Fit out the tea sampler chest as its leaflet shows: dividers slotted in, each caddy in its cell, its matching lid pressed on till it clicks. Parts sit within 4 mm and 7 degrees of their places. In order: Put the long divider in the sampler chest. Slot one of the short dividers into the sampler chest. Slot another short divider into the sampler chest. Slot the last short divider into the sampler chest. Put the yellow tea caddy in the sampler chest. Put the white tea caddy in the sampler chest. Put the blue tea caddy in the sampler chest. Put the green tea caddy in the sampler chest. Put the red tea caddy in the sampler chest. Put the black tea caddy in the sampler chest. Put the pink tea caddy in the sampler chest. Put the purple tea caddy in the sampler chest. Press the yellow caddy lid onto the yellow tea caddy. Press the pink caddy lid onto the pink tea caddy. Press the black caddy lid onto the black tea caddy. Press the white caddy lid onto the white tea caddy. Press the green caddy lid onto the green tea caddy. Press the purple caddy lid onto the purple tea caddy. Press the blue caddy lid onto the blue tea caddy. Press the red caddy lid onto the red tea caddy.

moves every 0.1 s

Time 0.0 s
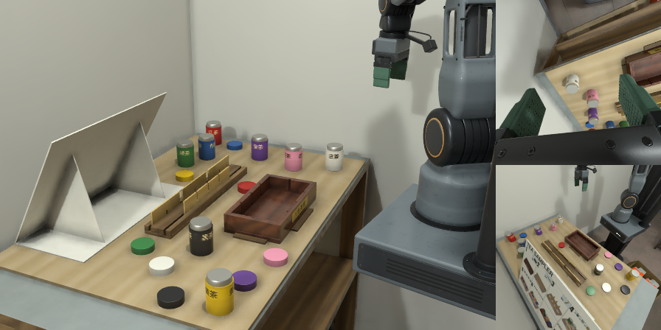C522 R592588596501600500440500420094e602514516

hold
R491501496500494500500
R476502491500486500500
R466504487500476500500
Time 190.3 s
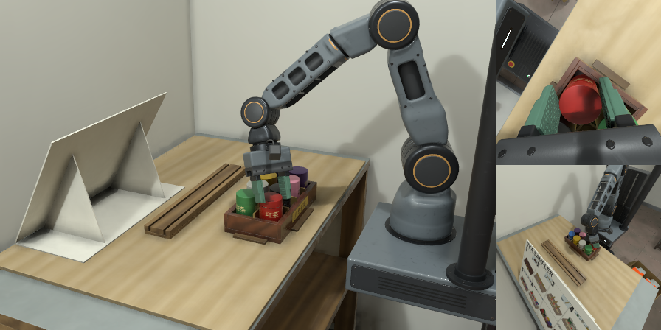C522 R516640533514592463406501466051e575543539

R500504500
hold
R500502500
R500501500
hold
hold
R500500500
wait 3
R500500500500500500514
R500500500500500500506
hold
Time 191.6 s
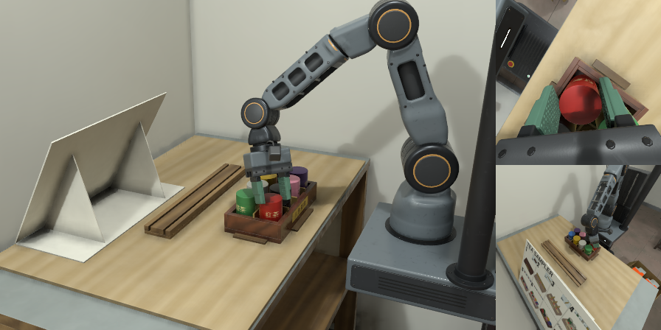C522 R516640533514592463406501466051e575543539

hold
hold
hold
hold
hold
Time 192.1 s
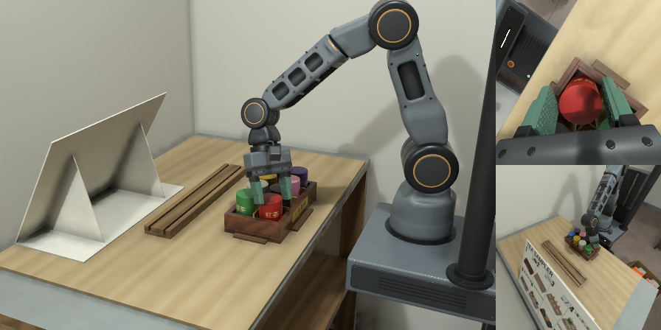C522 R516640533514592463406501466057e575543539

R500491500
R501479500500500500537
R506458497
R513443494
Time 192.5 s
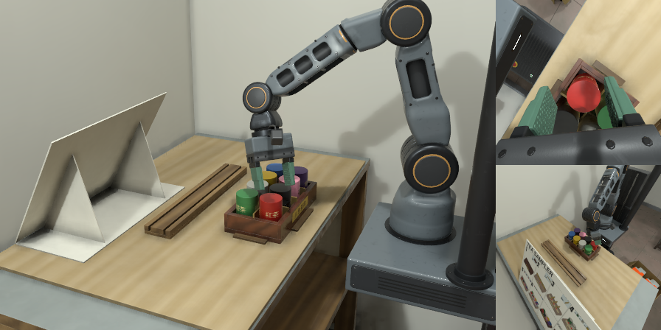C522 R517628533514592463406501466066e581541538

R521444490
R524457489
R516476493
R507492497499500499500
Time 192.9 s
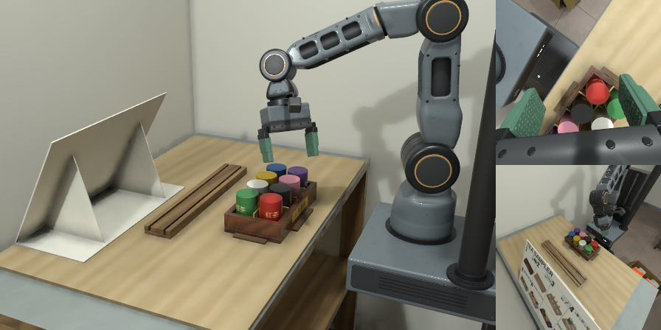C522 R524613529513592463406500466094e596539535

hold
hold
hold
hold
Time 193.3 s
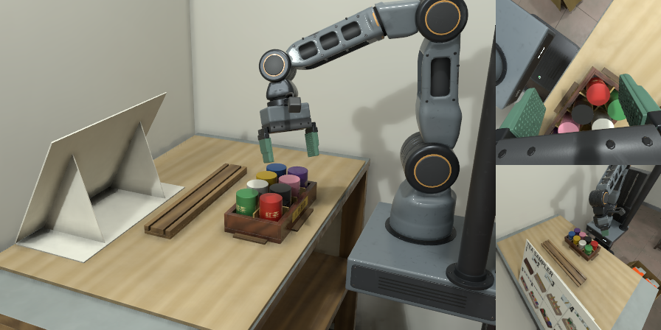C522 R525613529514592463406501466094e596539535

hold
hold
hold
hold
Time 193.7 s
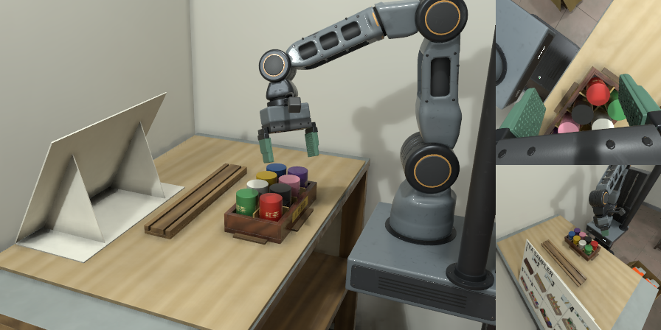C522 R525613529514592463406501466094e596539535

done
